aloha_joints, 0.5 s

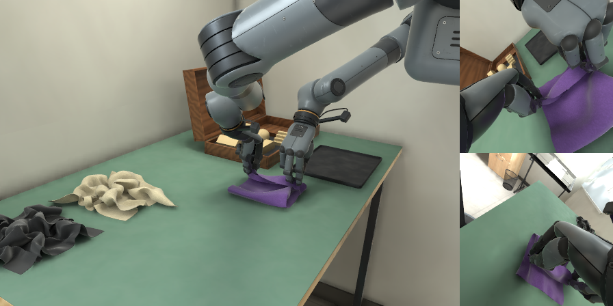R joints 27 68 -70 122 74 -35 -40, 361 -133 829, -1 0 -100, 2 100 0, 0, tips 16 38 124, 24 53 126, 6 55 123, -13 42 58. L joints 59 18 -84 73 89 -37 -38, 495 -126 823, -1 -1 -100, 6 100 -1, 0, tips 18 -44 121, 25 -58 125, 6 -48 121, -13 -42 58. Torso joints 761. Base. Camera 42 745 1224, 48 -81 -34, -85 -52 4
[1.034, 0.321, -1.463, 1.281, 1.547, -0.647, -0.657, 0.00, 0.018, -0.044, 0.121, 0.025, -0.058, 0.125, 0.006, -0.048, 0.121, -0.013, -0.042, 0.058, 0.470, 1.192, -1.225, 2.126, 1.298, -0.610, -0.702, 0.00, 0.016, 0.038, 0.124, 0.024, 0.053, 0.126, 0.006, 0.055, 0.123, -0.013, 0.042, 0.058, 0.761, 0.000, 0.000, 0.000]

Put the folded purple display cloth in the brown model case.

[1.031, 0.323, -1.462, 1.281, 1.548, -0.647, -0.661, 0.54, 0.017, -0.012, 0.123, 0.026, -0.081, 0.124, 0.006, -0.081, 0.125, -0.013, -0.041, 0.067, 0.469, 1.183, -1.228, 2.119, 1.292, -0.609, -0.701, 0.55, 0.017, 0.012, 0.124, 0.027, 0.081, 0.125, 0.006, 0.081, 0.125, -0.013, 0.040, 0.067, 0.761, 0.000, 0.000, 0.000]
